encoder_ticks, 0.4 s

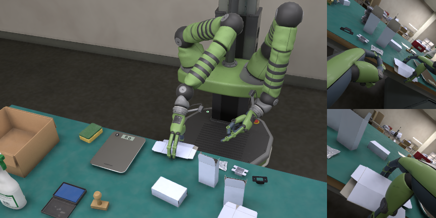R joints -66 77 -69 108 138 24 -92, 705 -41 2, 25 1 -97, 97 2 25, 102, tips 15 -16 144, 23 100 144, 6 101 144. L joints -12 38 -26 141 -38 -64 73, 548 119 31, 29 -85 -44, -93 -35 6, 0, tips 35 -91 108, 30 -119 143, 5 -30 68. Torso joints 325. Camera 1689 379 1040, -72 -34 -61, -39 92 -6
1296,2924,1266,3282,3618,2324,1005,102,15,-16,144,23,100,144,6,101,144,1911,2479,1753,3653,1616,1325,2882,0,35,-91,108,30,-119,143,5,-30,68,325

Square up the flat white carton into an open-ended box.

1272,2940,1247,3310,3647,2345,996,92,15,-14,146,23,92,144,6,93,144,1914,2560,1802,3623,1680,1259,2873,0,35,-91,108,30,-119,143,5,-30,68,325
